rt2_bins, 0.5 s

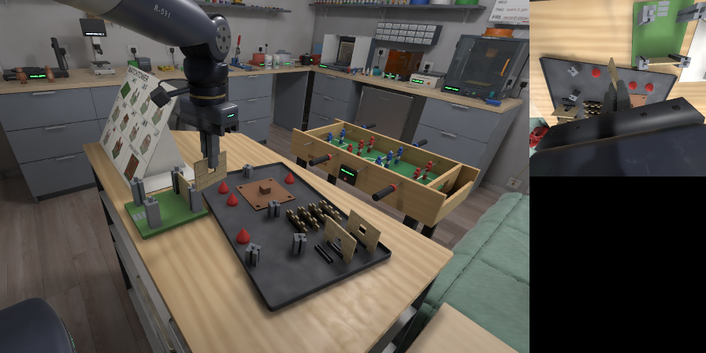R 475 180 174, 0 -1 -100, -24 97 -1, 3. Base. Camera 238 -267 429, 56 66 -50, 78 -62 6

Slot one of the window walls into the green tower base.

0 83 176 105 128 129 83 255 128 128 128
